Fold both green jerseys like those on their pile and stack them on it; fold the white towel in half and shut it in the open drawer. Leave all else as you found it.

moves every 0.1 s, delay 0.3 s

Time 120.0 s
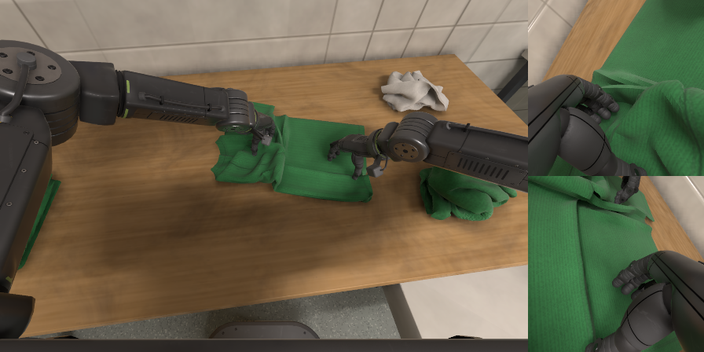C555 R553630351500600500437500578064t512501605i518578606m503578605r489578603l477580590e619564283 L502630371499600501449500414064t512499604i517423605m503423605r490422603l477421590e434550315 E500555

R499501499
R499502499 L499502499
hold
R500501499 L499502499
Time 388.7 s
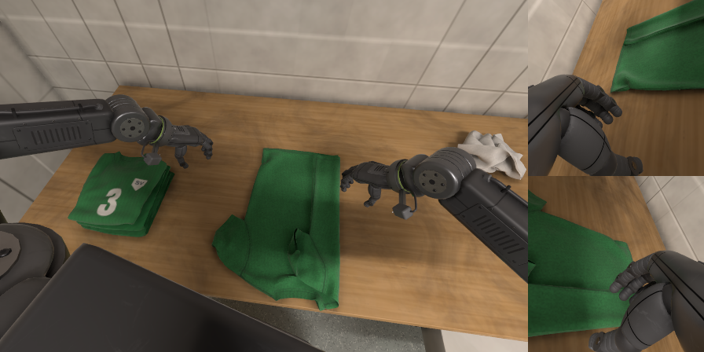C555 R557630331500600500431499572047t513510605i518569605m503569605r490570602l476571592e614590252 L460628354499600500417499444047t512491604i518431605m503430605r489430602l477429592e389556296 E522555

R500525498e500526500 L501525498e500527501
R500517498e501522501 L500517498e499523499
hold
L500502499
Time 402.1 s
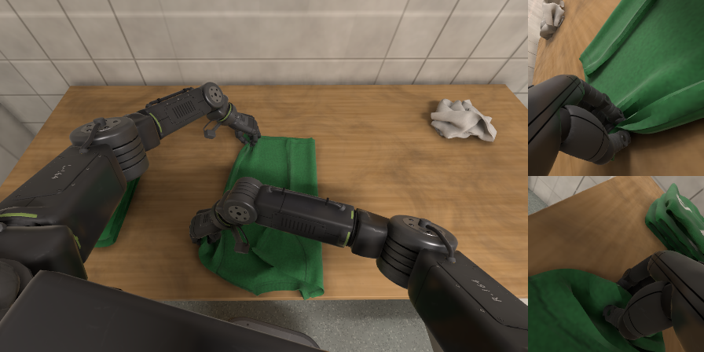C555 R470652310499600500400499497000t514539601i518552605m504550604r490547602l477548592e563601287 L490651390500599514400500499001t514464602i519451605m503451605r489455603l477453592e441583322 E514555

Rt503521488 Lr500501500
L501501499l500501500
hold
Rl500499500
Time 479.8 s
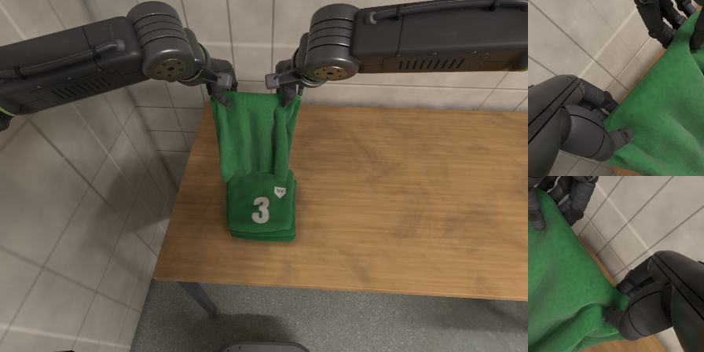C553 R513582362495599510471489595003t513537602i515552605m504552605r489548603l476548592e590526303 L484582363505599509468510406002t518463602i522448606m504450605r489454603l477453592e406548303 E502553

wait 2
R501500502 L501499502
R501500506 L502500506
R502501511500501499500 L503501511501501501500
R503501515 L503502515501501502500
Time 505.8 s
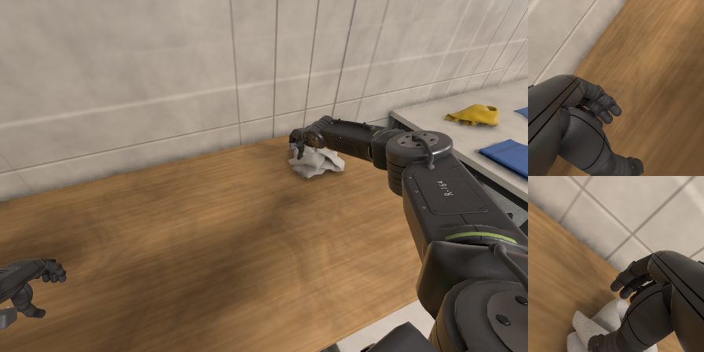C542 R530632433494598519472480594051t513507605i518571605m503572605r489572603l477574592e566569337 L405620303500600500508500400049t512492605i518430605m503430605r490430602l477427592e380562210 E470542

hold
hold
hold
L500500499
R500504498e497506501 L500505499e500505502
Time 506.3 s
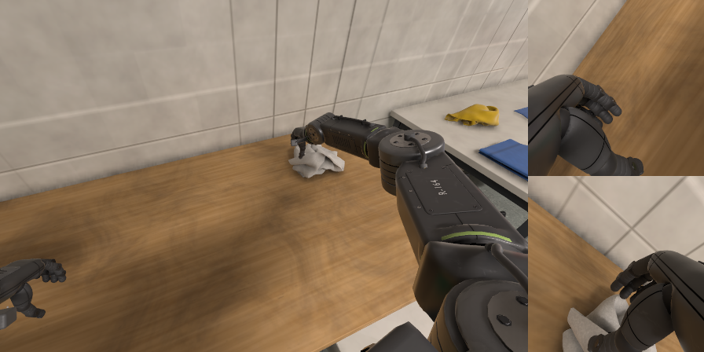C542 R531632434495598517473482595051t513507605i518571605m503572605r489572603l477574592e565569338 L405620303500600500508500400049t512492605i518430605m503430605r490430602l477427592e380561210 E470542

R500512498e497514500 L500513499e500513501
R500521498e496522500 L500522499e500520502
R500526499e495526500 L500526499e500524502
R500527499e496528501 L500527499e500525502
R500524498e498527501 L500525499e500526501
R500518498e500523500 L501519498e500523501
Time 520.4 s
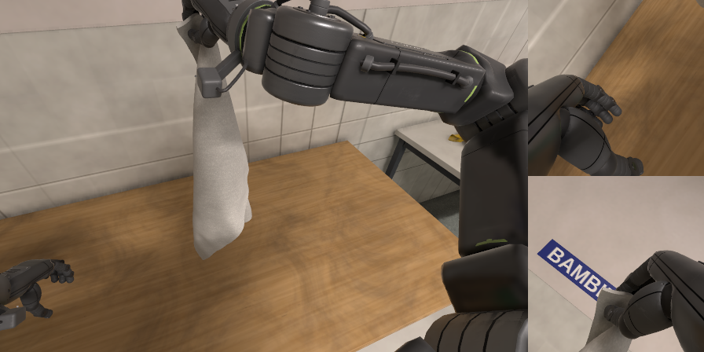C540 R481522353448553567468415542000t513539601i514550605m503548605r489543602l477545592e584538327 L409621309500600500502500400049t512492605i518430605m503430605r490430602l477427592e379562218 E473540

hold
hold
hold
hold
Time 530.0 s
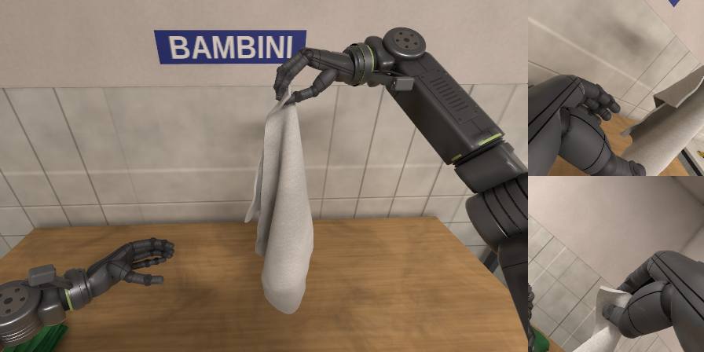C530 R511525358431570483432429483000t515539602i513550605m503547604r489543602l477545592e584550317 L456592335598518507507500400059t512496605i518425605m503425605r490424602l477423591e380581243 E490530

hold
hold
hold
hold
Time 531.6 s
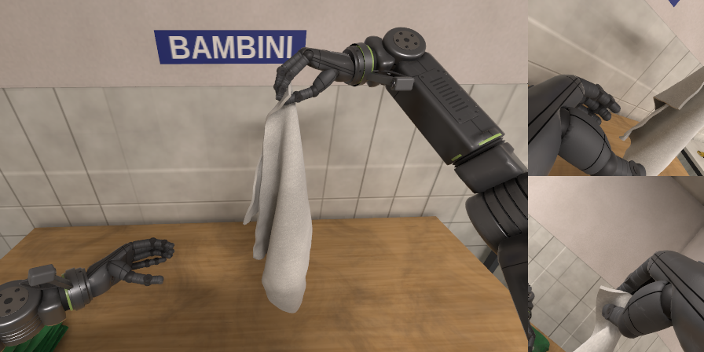C530 R511525358431570483432429483000t515539602i513550605m503547604r489543602l477545592e584550317 L456592335598518507507500400059t512496605i518425605m503425605r490424602l477423591e380581243 E490530

hold
hold
hold
hold
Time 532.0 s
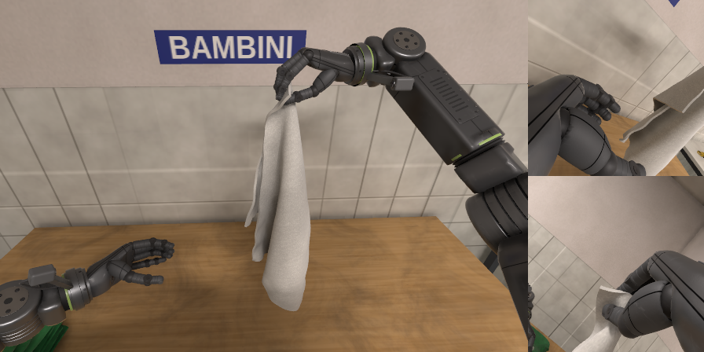C530 R511525358431570483432429483000t515539602i513550605m503547604r489543602l477545592e584550317 L456592335598518507507500400059t512496605i518425605m503425605r490424602l477423591e380581243 E490530

hold
hold
hold
hold
hold
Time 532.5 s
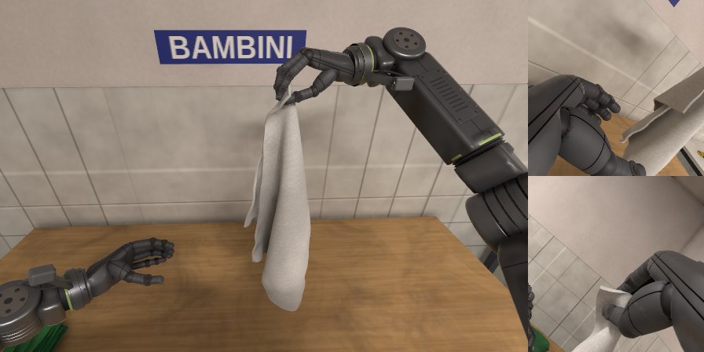C530 R511525358431570483432429483000t515539602i513550605m503547604r489543602l477545592e584550317 L456592335598518507507500400059t512496605i518425605m503425605r490424602l477423591e380581243 E490530

hold
hold
hold
hold
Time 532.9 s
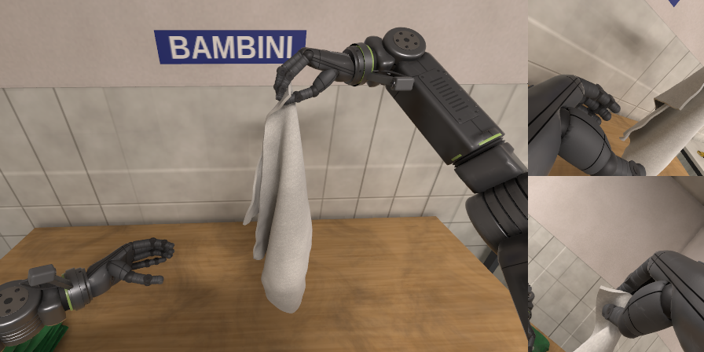C530 R511525358431570483432429483000t515539602i513550605m503547604r489543602l477545592e584550317 L456592335598518507507500400059t512496605i518425605m503425605r490424602l477423591e380581243 E490530

hold
hold
hold
hold
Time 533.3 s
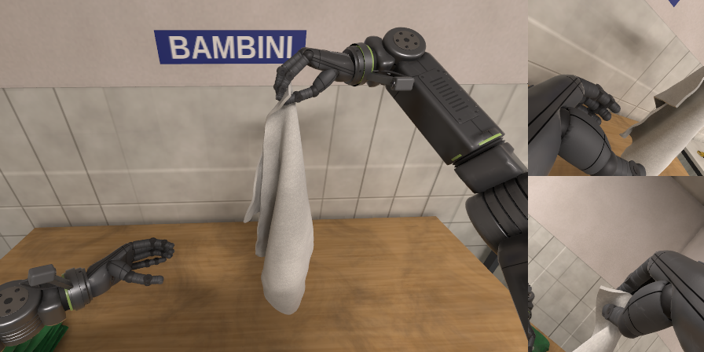C530 R511525358431570483432429483000t515539602i513550605m503547604r489543602l477545592e584550317 L456592335598518507507500400059t512496605i518425605m503425605r490424602l477423591e380581243 E490530

hold
hold
hold
hold
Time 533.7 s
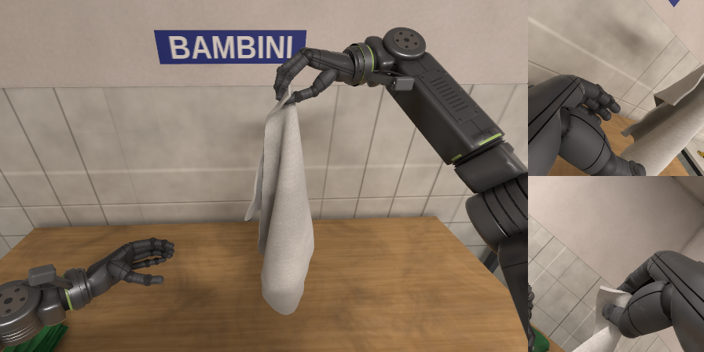C530 R511525358431570483432429483000t515539602i513550605m503547604r489543602l477545592e584550317 L456592335598518507507500400059t512496605i518425605m503425605r490424602l477423591e380581243 E490530

hold
hold
hold
hold
hold
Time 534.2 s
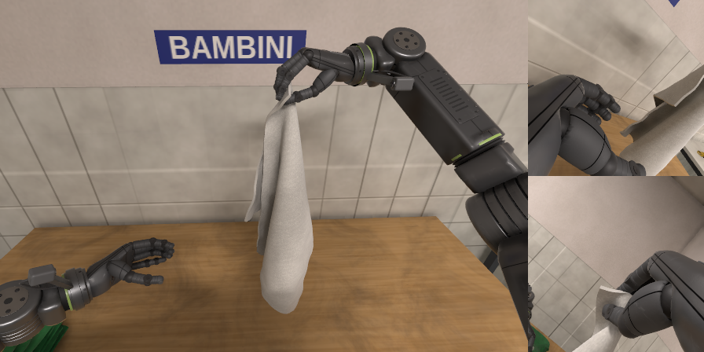C530 R511525358431570483432429483000t515539602i513550605m503547604r489543602l477545592e584550317 L456592335598518507507500400059t512496605i518425605m503425605r490424602l477423591e380581243 E490530

hold
hold
hold
hold
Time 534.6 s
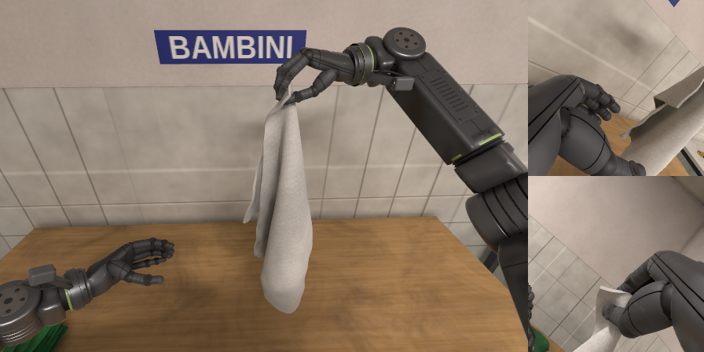C530 R511525358431570483432429483000t515539602i513550605m503547604r489543602l477545592e584550317 L456592335598518507507500400059t512496605i518425605m503425605r490424602l477423591e380581243 E490530

hold
hold
hold
hold
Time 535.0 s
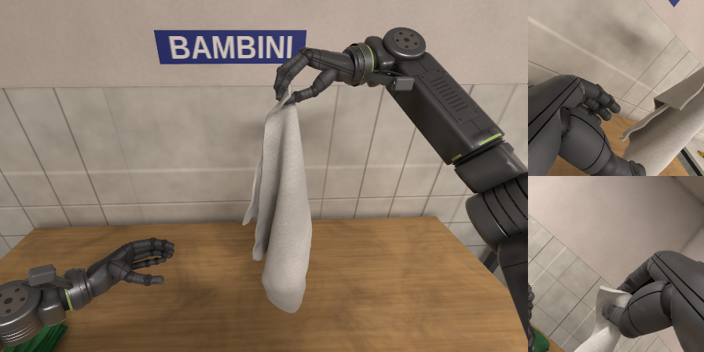C530 R511525358431570483432429483000t515539602i513550605m503547604r489543602l477545592e584550317 L456592335598518507507500400059t512496605i518425605m503425605r490424602l477423591e380581243 E490530

hold
hold
hold
hold
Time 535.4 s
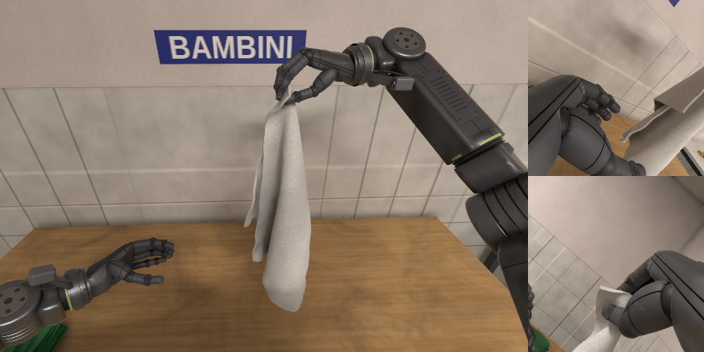C530 R511525358431570483432429483000t515539602i513550605m503547604r489543602l477545592e584550317 L456592335598518507507500400059t512496605i518425605m503425605r490424602l477423591e380581243 E490530

hold
hold
hold
hold
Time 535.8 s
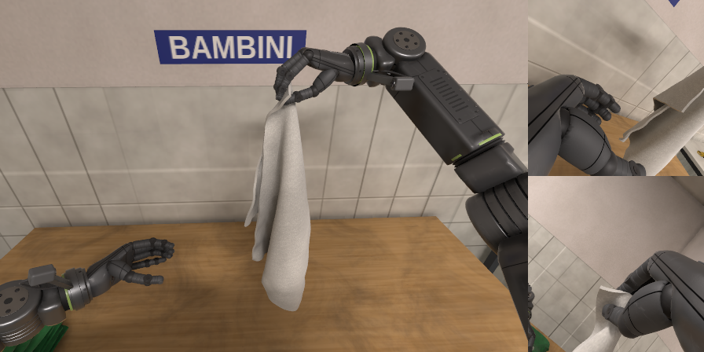C530 R511525358431570483432429483000t515539602i513550605m503547604r489543602l477545592e584550317 L456592335598518507507500400059t512496605i518425605m503425605r490424602l477423591e380581243 E490530

hold
hold
hold
hold
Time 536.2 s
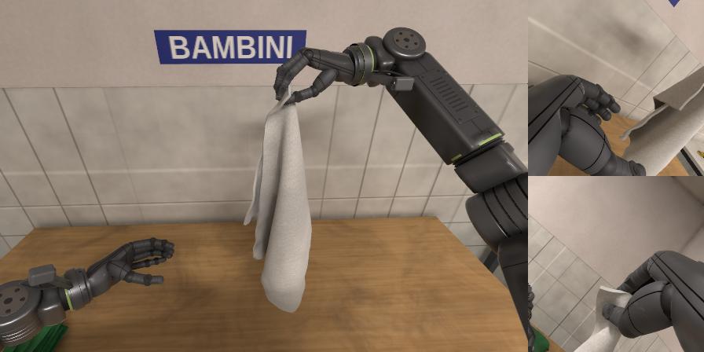C530 R511525358431570483432429483000t515539602i513550605m503547604r489543602l477545592e584550317 L456592335598518507507500400059t512496605i518425605m503425605r490424602l477423591e380581243 E490530

hold
hold
hold
hold
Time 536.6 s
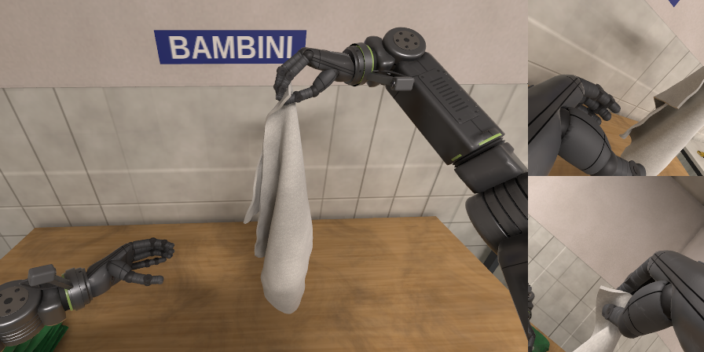C530 R511525358431570483432429483000t515539602i513550605m503547604r489543602l477545592e584550317 L456592335598518507507500400059t512496605i518425605m503425605r490424602l477423591e380581243 E490530

hold
hold
hold
hold
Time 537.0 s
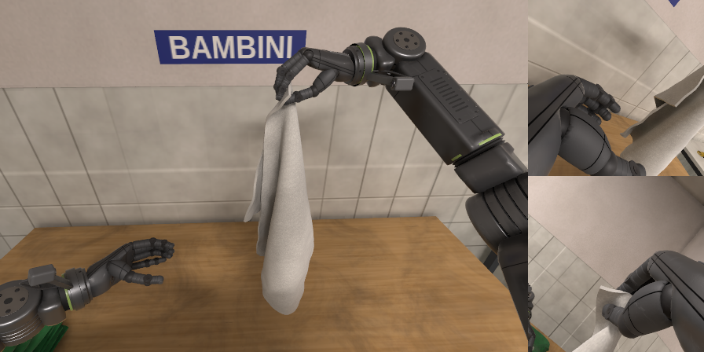C530 R511525358431570483432429483000t515539602i513550605m503547604r489543602l477545592e584550317 L456592335598518507507500400059t512496605i518425605m503425605r490424602l477423591e380581243 E490530

hold
hold
hold
hold
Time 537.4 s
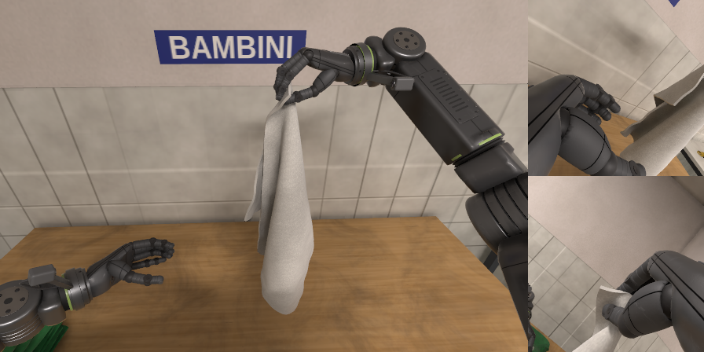C530 R511525358431570483432429483000t515539602i513550605m503547604r489543602l477545592e584550317 L456592335598518507507500400059t512496605i518425605m503425605r490424602l477423591e380581243 E490530

hold
hold
hold
hold
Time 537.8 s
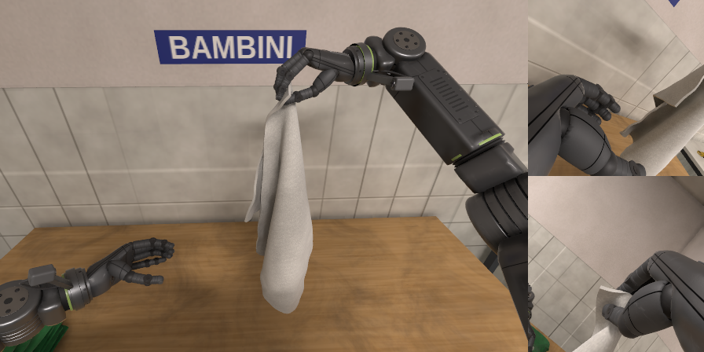C530 R511525358431570483432429483000t515539602i513550605m503547604r489543602l477545592e584550317 L456592335598518507507500400059t512496605i518425605m503425605r490424602l477423591e380581243 E490530

hold
hold
hold
hold
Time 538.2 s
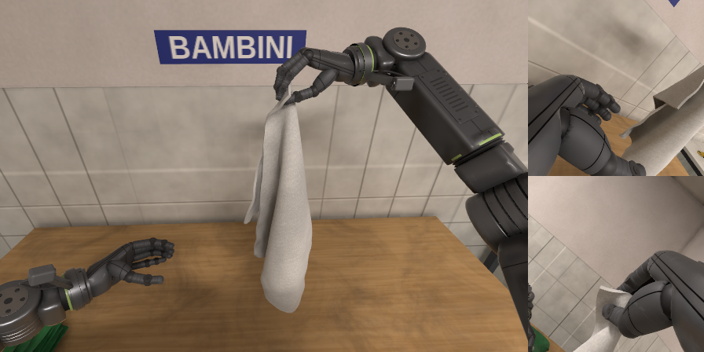C530 R511525358431570483432429483000t515539602i513550605m503547604r489543602l477545592e584550317 L456592335598518507507500400059t512496605i518425605m503425605r490424602l477423591e380581243 E490530

hold
hold
hold
hold
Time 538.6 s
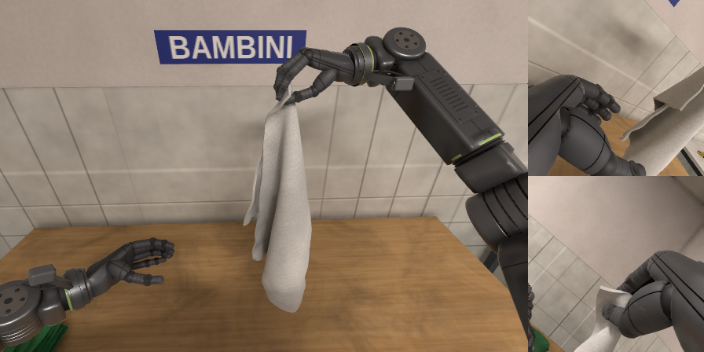C530 R511525358431570483432429483000t515539602i513550605m503547604r489543602l477545592e584550317 L456592335598518507507500400059t512496605i518425605m503425605r490424602l477423591e380581243 E490530

hold
hold
hold
L503498499500498500500
L506496499500496501500i500501500m500501500r500501500
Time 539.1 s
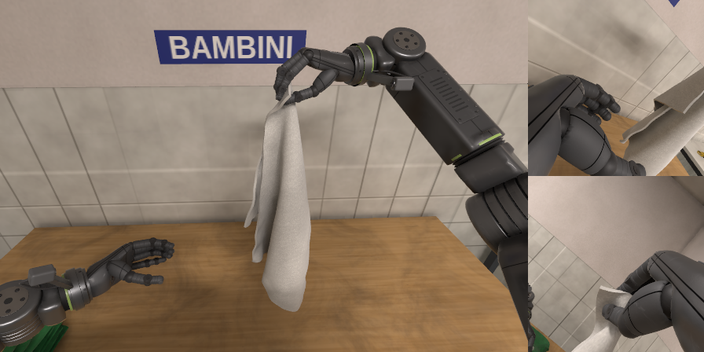C530 R511525358431570483432429483000t515539602i513550605m503547604r489543602l477545592e584550317 L456592335598518507507500400059t512496605i518425605m503425605r490424602l477423591e380581243 E490530

L511493500499494502500t500497500i500503500
L513491500499492502500t500499500i500501500r500502500l500501500
L515489500500490502500t500497500i500503500m500501500
L515489500500488502500t500499500i500501500m500502500r500502500l500502501
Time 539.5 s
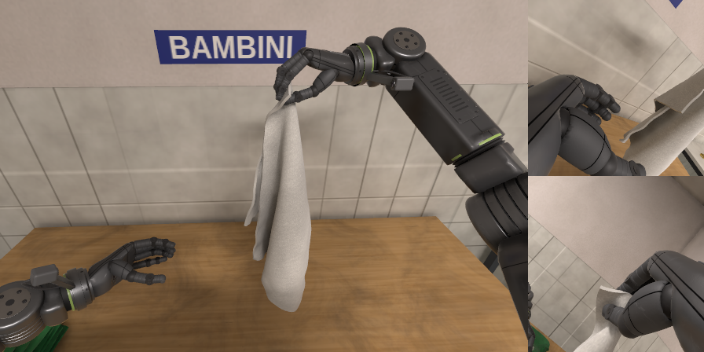C530 R511525358431570483432429483000t515539602i513550605m503547604r489543602l477545592e584550317 L458592335598519511511500401058t512496605i518426605m503425605r490425602l477423591e379578244 E490530

L514489500500487503500t500497500i500503500m500501500
L513490501499487504500t500500499i500501500m500502500r500502500
L514491501499487503500t500498500i500502500m500501500
L515492501499487502500t500492500i500504500m500503500l500502500
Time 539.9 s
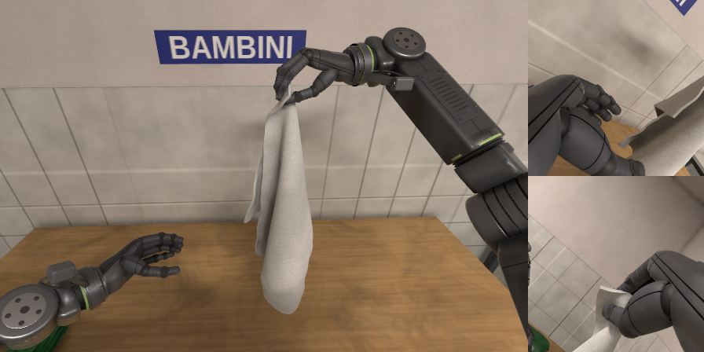C530 R511525358431570483432429483000t515539602i513550605m503547604r489543602l477545592e584550317 L464588336595520523524500403054t512494605i518428605m503427605r490426602l477424592e379561250 E490530

L516493502500487502500t500499500i500499500m500501500
L516493502500488501500i500499500m500501500r500501500l500500499e515481526
L517493502500488501500l500500499e522470531
L518493502500488500500m500501500r500501500e538449539
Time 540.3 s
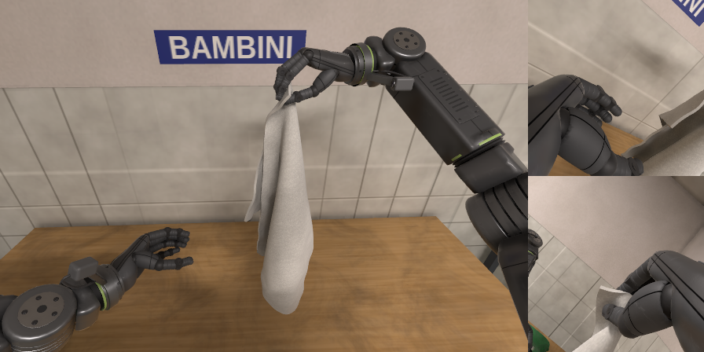C530 R511525358431570483432429483000t515539602i513550605m503547604r489543602l477545592e584550317 L468585337590523538539500408046t513489605i518431605m503429605r490428602l477427592e382551258 E490530

L518494502501488499500i500501500l500501500e562422545
L512494502502490499500e563428536
Le544453520
R500499498
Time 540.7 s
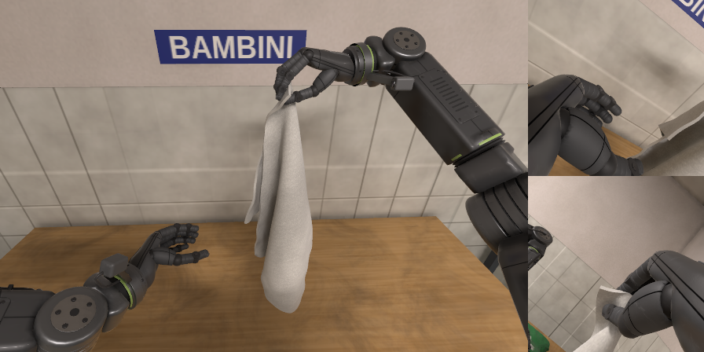C530 R511525358431570483432429483000t515539602i513550605m503547604r489543602l477545592e584550317 L474583339584523550551499414050t512492604i518429605m503429605r490429602l477427591e394536270 E490530

hold
hold
hold
hold
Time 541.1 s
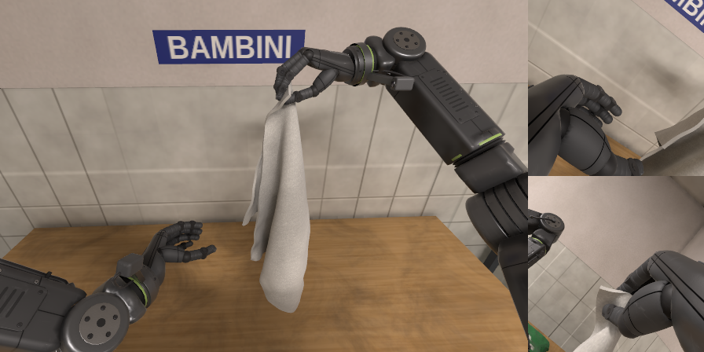C530 R511525358431570483432429483000t515539602i513550605m503547604r489543602l477545592e583550317 L475582340581522555556501417050t512492604i518430605m503430605r490429602l477428591e404524275 E490530

hold
hold
hold
hold
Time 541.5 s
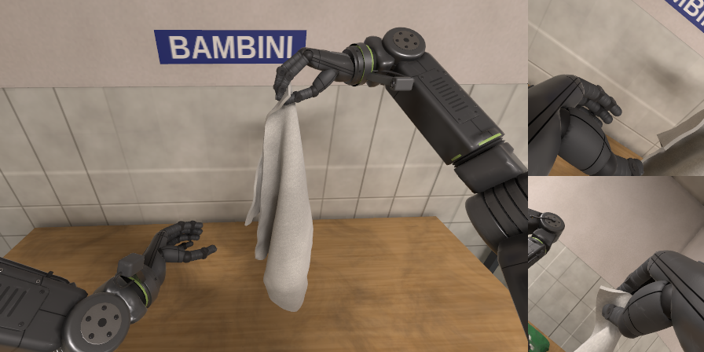C530 R511525358431570483432429483000t515539602i513550605m503547604r489543602l477545592e584550317 L475582340581522555556501417050t512492604i518430605m503430605r490429602l477428591e404524275 E490530

hold
hold
hold
hold
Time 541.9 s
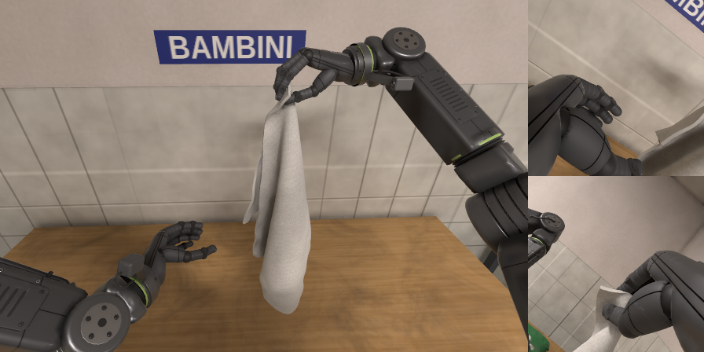C530 R511525358431570483432429483000t515539602i513550605m503547604r489543602l477545592e584550317 L475582340581522555556501417050t512492604i518430605m503430605r490429602l477428591e404524275 E490530

hold
hold
hold
hold
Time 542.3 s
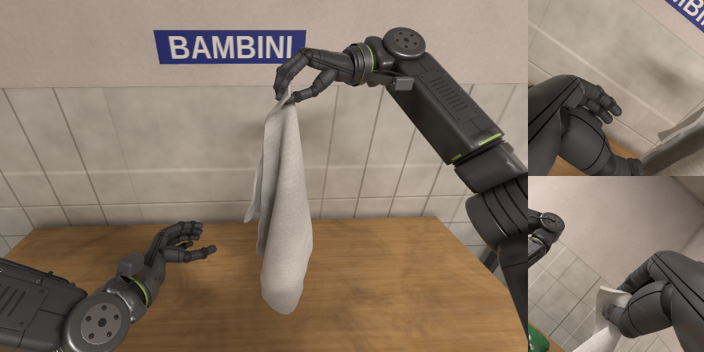C530 R511525358431570483432429483000t515539602i513550605m503547604r489543602l477545592e584550317 L475582340581522555556501417050t512492604i518430605m503430605r490429602l477428591e404524275 E490530

hold
hold
hold
hold
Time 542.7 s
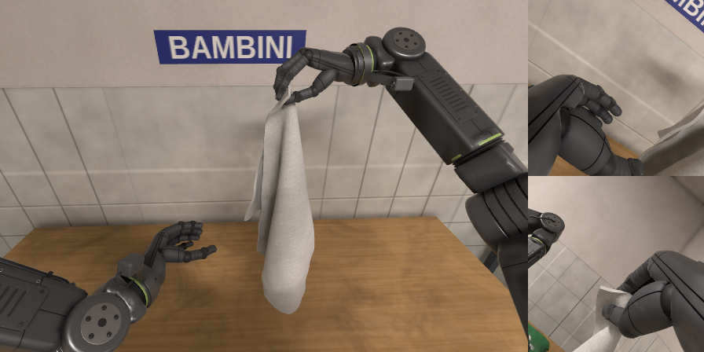C530 R511525358431570483432429483000t515539602i513550605m503547604r489543602l477545592e584550317 L475582340581522555556501417050t512492604i518430605m503430605r490429602l477428591e404524275 E490530

hold
hold
hold
hold
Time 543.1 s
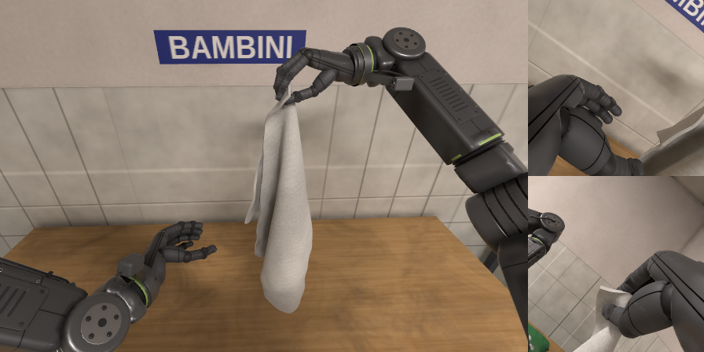C530 R511525358431570483432429483000t515539602i513550605m503547604r489543602l477545592e584550317 L475582340581522555556501417050t512492604i518430605m503430605r490429602l477428591e404524275 E490530

hold
hold
hold
hold
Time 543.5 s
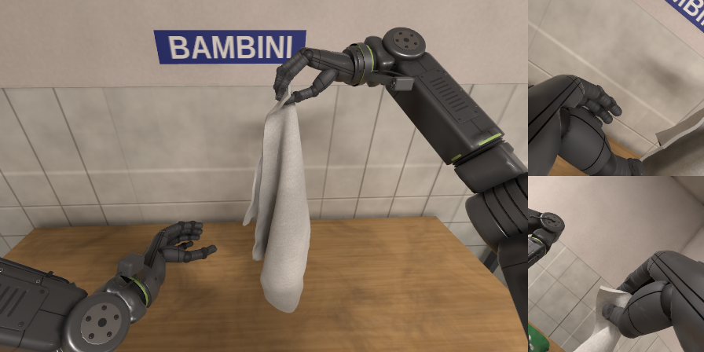C530 R511525358431570483432429483000t515539602i513550605m503547604r489543602l477545592e584550317 L475582340581522555556501417050t512492604i518430605m503430605r490429602l477428591e404524275 E490530

hold
hold
hold
hold
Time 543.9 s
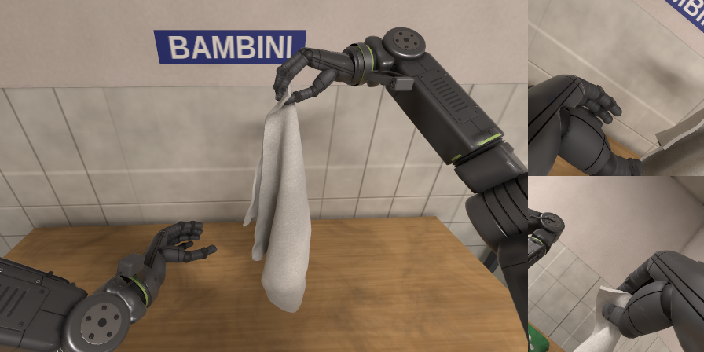C530 R511525358431570483432429483000t515539602i513550605m503547604r489543602l477545592e584550317 L475582340581522555556501417050t512492604i518430605m503430605r490429602l477428591e404524275 E490530

hold
hold
hold
hold
hold
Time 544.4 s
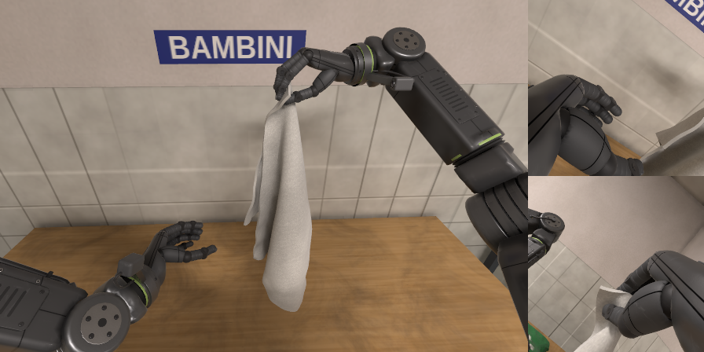C530 R511525358431570483432429483000t515539602i513550605m503547604r489543602l477545592e584550317 L475582340581522555556501417050t512492604i518430605m503430605r490429602l477428591e404524275 E490530

hold
hold
hold
hold
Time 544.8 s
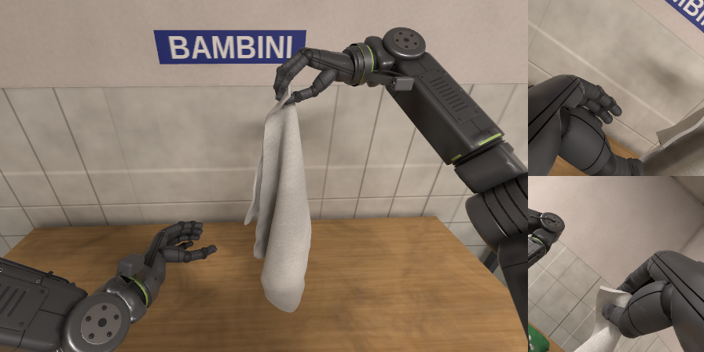C530 R511525358431570483432429483000t515539602i513550605m503547604r489543602l477545592e584550317 L475582340581522555556501417050t512492604i518430605m503430605r490429602l477428591e404524275 E490530

hold
hold
hold
hold
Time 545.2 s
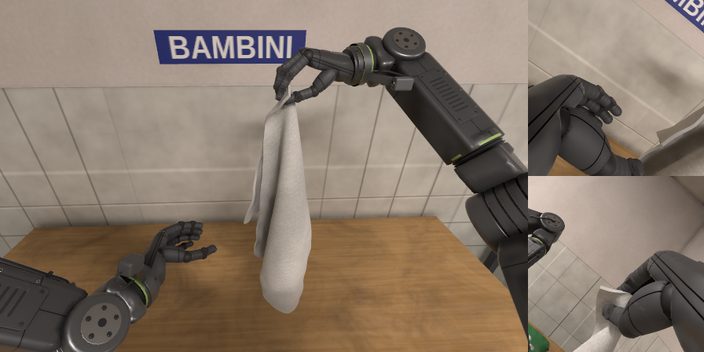C530 R511525358431570483432429483000t515539602i513550605m503547604r489543602l477545592e584550317 L475582340581522555556501417050t512492604i518430605m503430605r490429602l477428591e404524275 E490530

hold
hold
hold
hold
